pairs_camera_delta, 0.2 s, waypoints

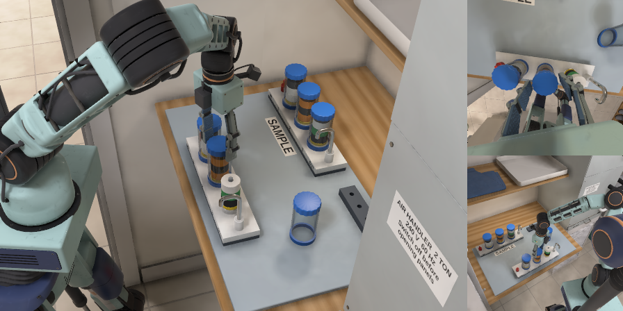R -32 -27 1248, -1 73 68, 64 52 -56, 68. Base. Camera 989, 1 -73 -68

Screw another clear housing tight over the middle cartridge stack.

position x=-1 y=+0 z=+0 | base forward=+0 left=+0 turn_left=+0.0
